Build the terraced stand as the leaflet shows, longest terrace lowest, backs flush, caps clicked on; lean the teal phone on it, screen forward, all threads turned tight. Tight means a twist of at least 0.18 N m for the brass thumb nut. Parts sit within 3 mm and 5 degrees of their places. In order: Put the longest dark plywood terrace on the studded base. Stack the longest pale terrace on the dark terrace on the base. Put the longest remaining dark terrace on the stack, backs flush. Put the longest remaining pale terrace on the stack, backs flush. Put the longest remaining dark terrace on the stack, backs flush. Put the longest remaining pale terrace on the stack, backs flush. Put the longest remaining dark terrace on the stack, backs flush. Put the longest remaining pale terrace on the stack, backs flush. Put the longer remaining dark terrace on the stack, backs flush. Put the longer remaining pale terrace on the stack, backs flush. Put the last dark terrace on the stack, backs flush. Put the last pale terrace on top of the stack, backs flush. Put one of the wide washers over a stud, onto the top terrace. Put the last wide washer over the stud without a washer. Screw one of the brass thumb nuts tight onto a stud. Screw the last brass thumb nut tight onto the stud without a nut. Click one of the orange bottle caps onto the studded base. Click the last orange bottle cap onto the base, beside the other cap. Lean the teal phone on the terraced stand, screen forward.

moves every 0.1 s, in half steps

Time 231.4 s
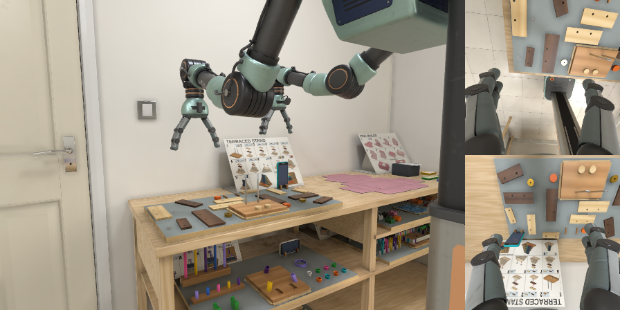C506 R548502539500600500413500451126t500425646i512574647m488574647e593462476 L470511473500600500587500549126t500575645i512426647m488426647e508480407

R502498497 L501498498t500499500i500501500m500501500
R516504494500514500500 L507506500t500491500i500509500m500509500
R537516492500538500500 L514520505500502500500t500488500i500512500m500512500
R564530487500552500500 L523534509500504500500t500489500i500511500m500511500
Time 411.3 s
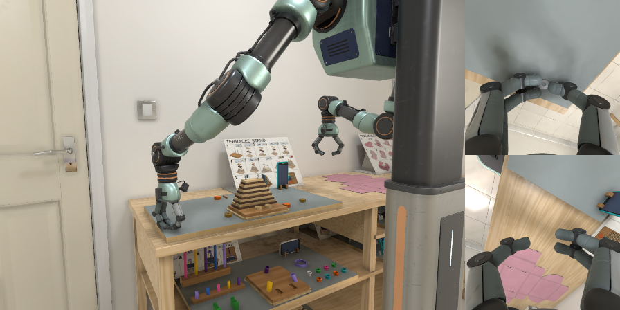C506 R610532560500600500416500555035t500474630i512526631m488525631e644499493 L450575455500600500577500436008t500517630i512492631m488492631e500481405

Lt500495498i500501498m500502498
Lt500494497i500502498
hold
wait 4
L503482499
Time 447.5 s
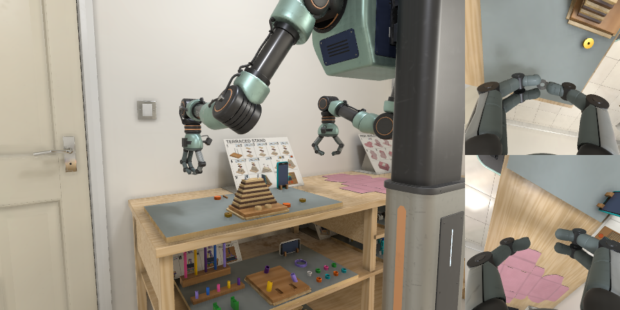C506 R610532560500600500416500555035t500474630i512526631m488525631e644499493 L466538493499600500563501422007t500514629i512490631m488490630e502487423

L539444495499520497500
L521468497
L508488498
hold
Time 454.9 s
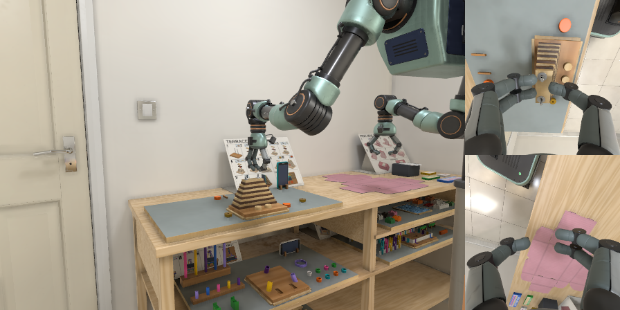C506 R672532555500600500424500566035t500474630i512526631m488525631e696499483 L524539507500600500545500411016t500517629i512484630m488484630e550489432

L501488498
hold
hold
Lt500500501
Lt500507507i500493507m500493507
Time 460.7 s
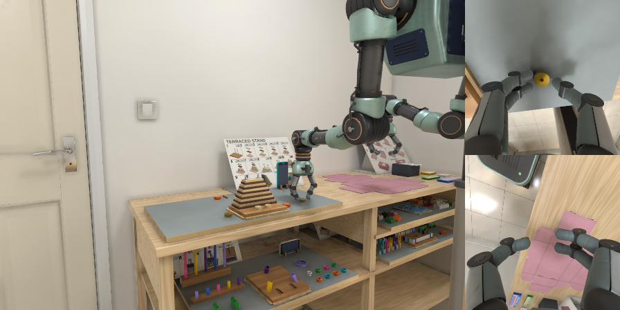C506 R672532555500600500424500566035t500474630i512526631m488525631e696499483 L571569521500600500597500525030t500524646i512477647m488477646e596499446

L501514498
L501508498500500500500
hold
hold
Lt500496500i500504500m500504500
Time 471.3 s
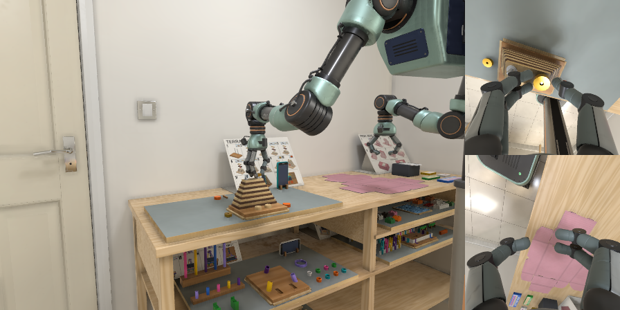C506 R672532555500600500424500566035t500474630i512526631m488525631e696499483 L524541508500600500567500574030t500524646i512477646m488477647e550489433

L501498498500386500500
L501498498500386500500
L503498499500396500500
L503498499500434500500
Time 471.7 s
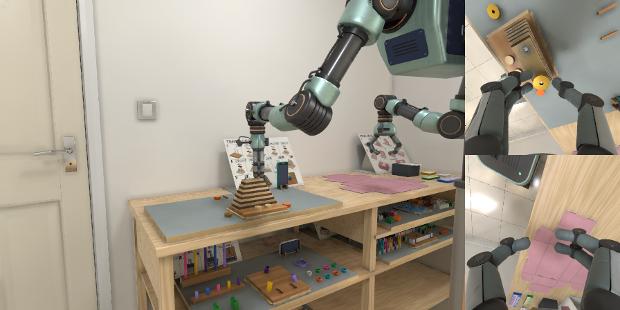C506 R672532555500600500424500566035t500474630i512526631m488525631e696499483 L524541508500600500497500600030t500524646i512477646m488477647e550489433

L503498499500474500500
hold
hold
L502496496t500496500i500504500m500505500
L503496495t500495500m500506500
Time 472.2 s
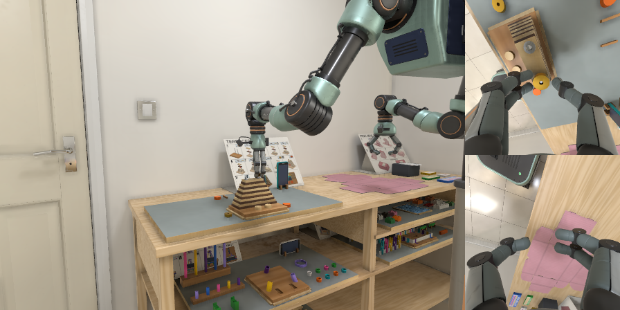C506 R672532555500600500424500566035t500474630i512526631m488525631e696499483 L524541508500600500491500600029t500523645i512478646m488478647e550489433

L503496495499504502500t500495500i500504500m500506500
L502498496499510502500t500498500i500504500m500506500
L501498498500520500500t500500499i500504501m500506500
L502498496500534500500i500504500m500501499
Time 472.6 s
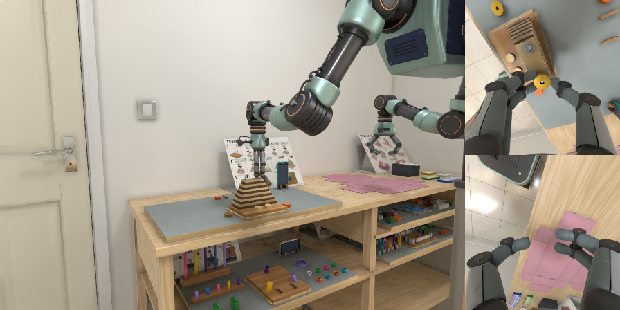C506 R672532555500600500424500566035t500474630i512526631m488525631e696499483 L524541508500600500499500600021t500521646i512482647m488484647e550489433

L501498498502564501500i500505500m500500499
L501498498500592500500t500497499i500502499m500503499
L503498499500608500500t500492498i500506498m500508498
L503498499500612500500t500487496i500508497m500511497
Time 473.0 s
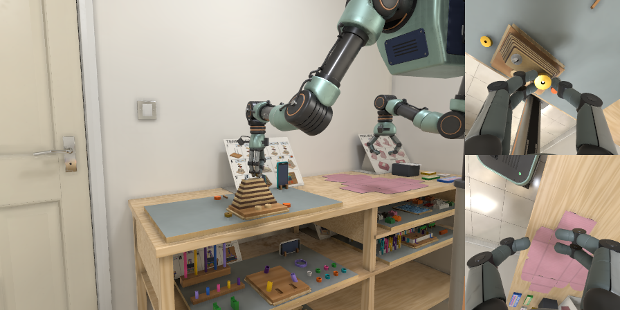C506 R672532555500600500424500566035t500474630i512526631m488525631e696499483 L524541507500600500557500582019t500521645i512484647m488485647e550489432

L503498499500610500500t500487495i500510496m500511496
L503498499500610500500t500486495i500511496m500511496
L503498499501612498500t500488495i500510496m500510496
L503498499501612498500t500487495i500511496m500511496
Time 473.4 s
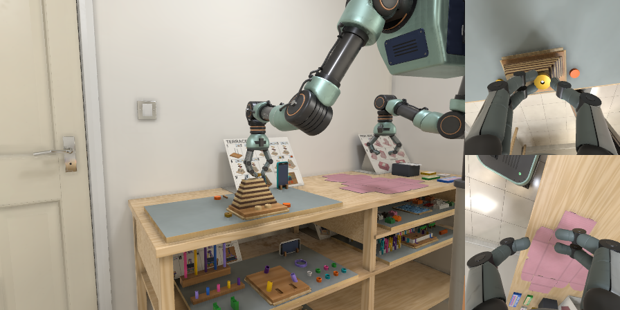C506 R672532555500600500424500566035t500474630i512526631m488525631e696499483 L524541507500600500599500516017t500520645i512485647m488486646e550489432

L503498499500612500500t500486495m500512496
L503496499500610500500
L503496499500610500500t500488496m500511496
L503498499500614500500t500490496i500509496m500510496
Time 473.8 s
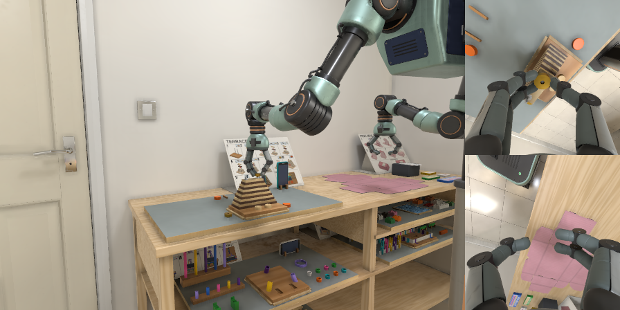C506 R672532555500600500424500566035t500474630i512526631m488525631e696499483 L524541507500600500579500439017t500520645i512485647m488486647e550489432

L503498499500612500500t500488496i500511496m500511496
L503496499500612500500t500489496i500509497m500509497
L503496499500612500500t500487495i500510496m500510496
L504498497500610500500t500486495i500511496m500512496
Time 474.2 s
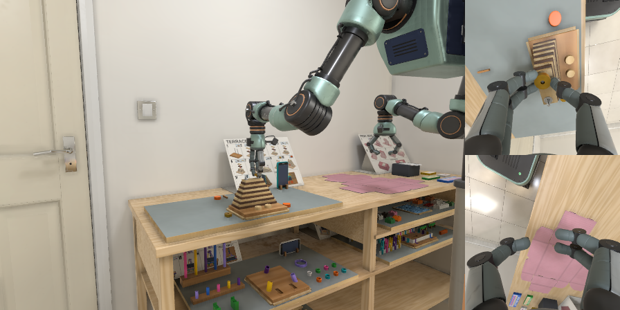C506 R672532555500600500424500566035t500474630i512526631m488525631e696499483 L524541508500600500509500400017t500520645i512485647m488486647e550489433

L504498497500610500500
L504496497500610500500
L504496497500612500500
L504498497498612499500
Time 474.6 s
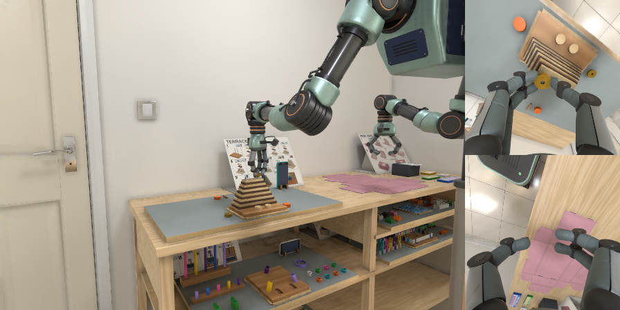C506 R672532555500600500424500566035t500474630i512526631m488525631e696499483 L524541508500600500434500425017t500520645i512485646m488486647e550489432

L504498497498612499500
L504496497500612500500
L502496496500612500500
L502498496500612500500
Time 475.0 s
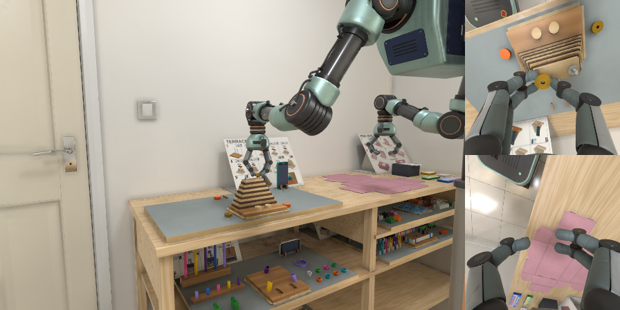C506 R672532555500600500424500566035t500474630i512526631m488525631e696499483 L524541508500600500400500497017t500520645i512485646m488486647e550489433

L502498496500610500500
L502496496500614500500
L501496498500612500500
L501496498502604501500
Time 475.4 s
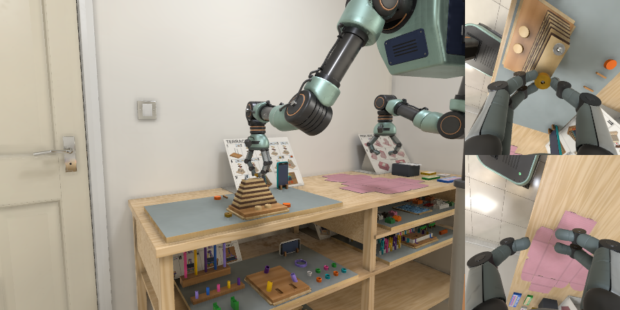C506 R672532555500600500424500566035t500474630i512526631m488525631e696499483 L524541508500600500429501570017t500520645i512485646m488486647e550489433

L501496498502566501500
Lt500488495i500509496m500509496
L501496498499504502500t500490496i500508497m500508497
hold
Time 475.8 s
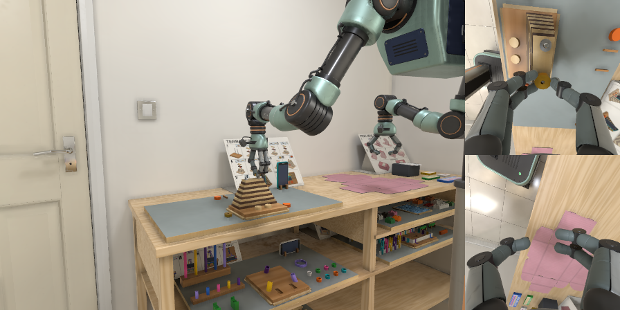C506 R672532555500600500424500566035t500474630i512526631m488525631e696499483 L524541508500600500452500588018t500520645i512485646m488486647e550489432

hold
L501496498500498500500t500492498i500506498m500506498
L501496498500488500500t500497499i500502499m500502499
L501496498500450500500t500501500i500499500m500499500
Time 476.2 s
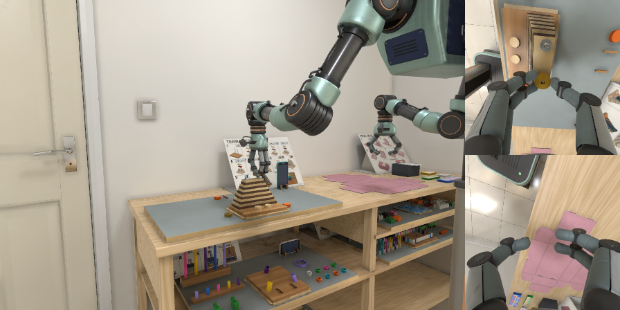C506 R672532555500600500424500566035t500474630i512526631m488525631e696499483 L524541508500600500449500586019t500521645i512484647m488485647e550489433

L501496498500412500500t500502500i500498500m500498500
L501498498500390500500t500503500i500497500m500497500
L503498499502386501500t500504500i500496500m500497500
L503498499500386500500i500494500m500492499
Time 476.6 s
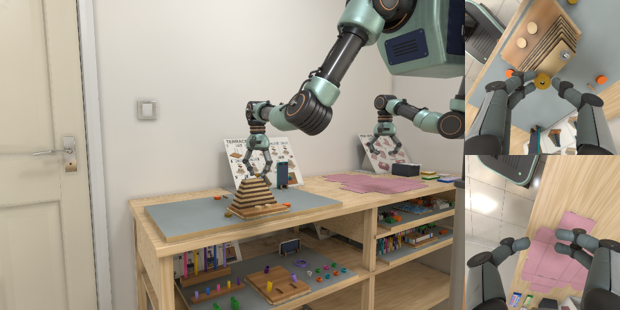C506 R672532555500600500424500566035t500474630i512526631m488525631e696499483 L524541508500600500405500531026t500524646i512481647m488482647e550489432

L503498499500386500500t500501500m500494499
L501498498500384500500t500499500
L501498498500384500500m500499500
L501498498500384500500
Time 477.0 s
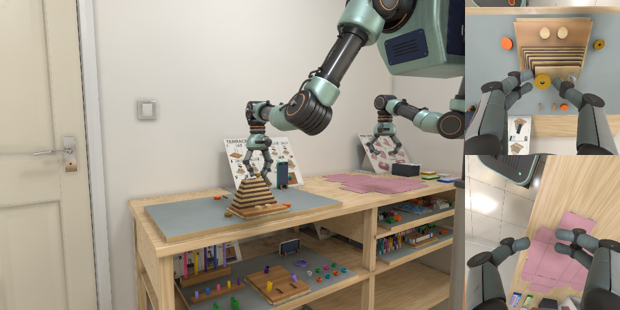C506 R672532555500600500424500566035t500474630i512526631m488525631e696499483 L524541508500600500413500451031t500525646i512477647m488476646e550489433

L503498499500386500500
L503498499500386500500
L503498499500388500500
L501496498500388500500
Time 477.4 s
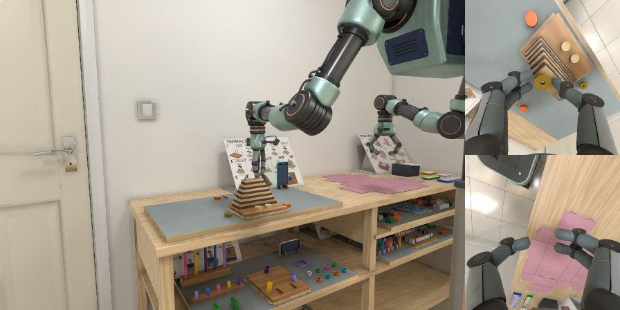C506 R672532555500600500424500566035t500474630i512526631m488525631e696499483 L524541508500600500477500403031t500524645i512477647m488476646e550489433

L501496498500384500500
L502498496500384500500
L504498497500384500500
L503498499500384500500
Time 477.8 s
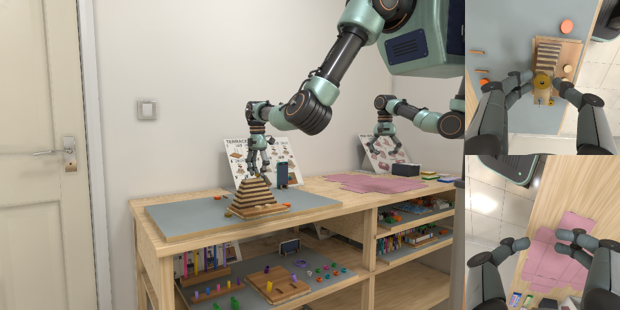C506 R672532555500600500424500566035t500474630i512526631m488525631e696499483 L524541507501600500558500419031t500524645i512477647m488476646e550489432

L501498498499386502500
L501498498499386502500
L503498499500386500500
L503498499500388500500
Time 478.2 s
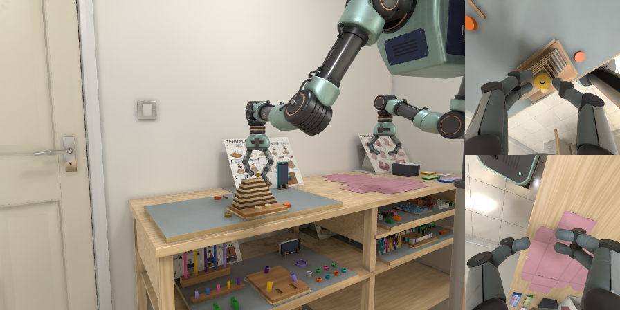C506 R672532555500600500424500566035t500474630i512526631m488525631e696499483 L524541508500600500599500488031t500524645i512477647m488476646e550489432

L501498498500386500500
L501498498502386501500
L501498498500386500500
L503498499500388500500
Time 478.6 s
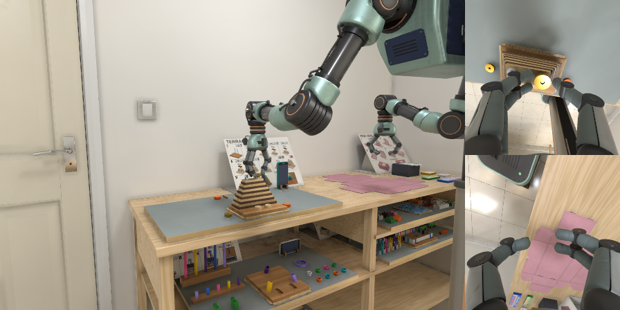C506 R672532555500600500424500566035t500474630i512526631m488525631e696499483 L524541507500600500575500566031t500524645i512477647m488476646e550489432

L503498499500386500500
L503498499499386502500
L501496498499394502500
L503496499500432500500
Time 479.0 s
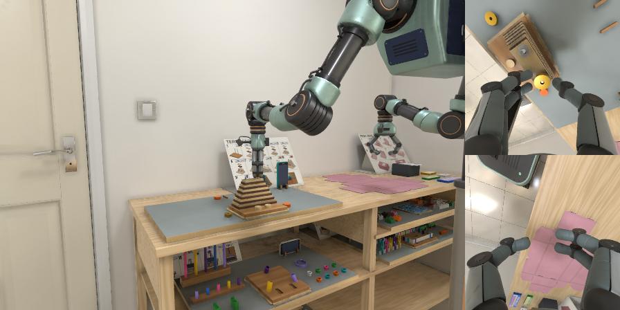C506 R672532555500600500424500566035t500474630i512526631m488525631e696499483 L524541508500600500504500600031t500524645i512477647m488476646e550489433

hold
L502498496500496500500
hold
Lt500496500i500504500m500504500
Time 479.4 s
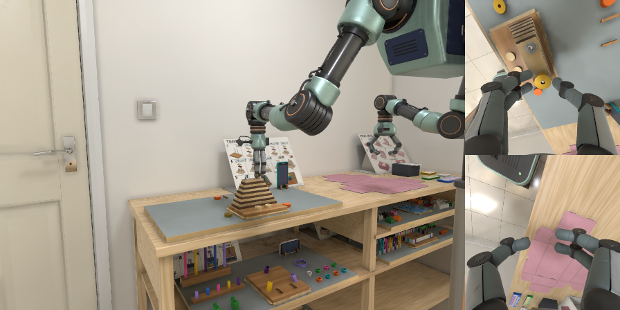C506 R672532555500600500424500566035t500474630i512526631m488525631e696499483 L524541507500600500493500600031t500524645i512477647m488476646e550489432

L503500499t500495500i500505500m500505500
Lt500495500i500505500
L503500499500504500500t500501500i500505500m500505500
L502500496500508500500t500501500i500505500m500505500
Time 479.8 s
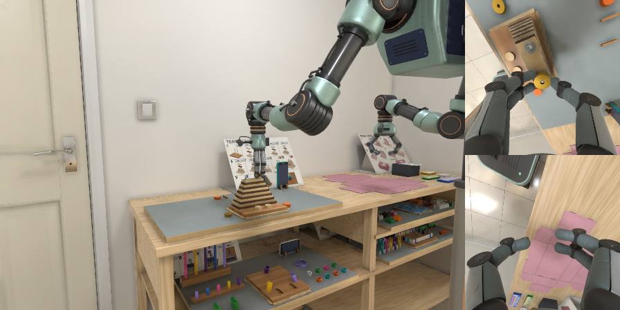C506 R672532555500600500424500566035t500474630i512526631m488525631e696499483 L524541508500600500494500600022t500521646i512482647m488481646e550489432

L502500496500518500500i500505500m500505500
L501498498500534500500i500500499m500505500
L503498499500564500500t500499500i500501500m500501500
L502498501500594500500t500493498i500506498m500503499
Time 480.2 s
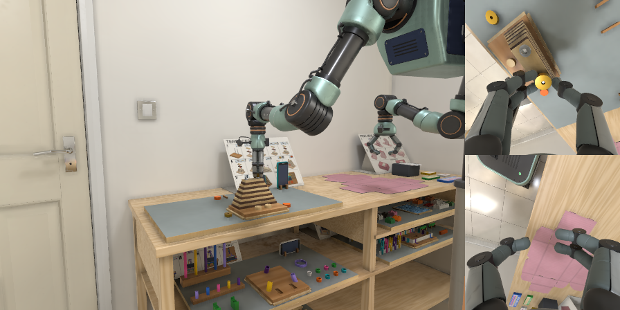C506 R672532555500600500424500566035t500474630i512526631m488525631e696499483 L524541507500600500520500598021t500523646i512483647m488485647e550489432

L500498500502608501500t500488496i500510497m500506497
L500496500502612501500i500510496
L501496498500612500500t500489496i500511496m500508497
L502496501500614500500t500487495i500512496m500508497
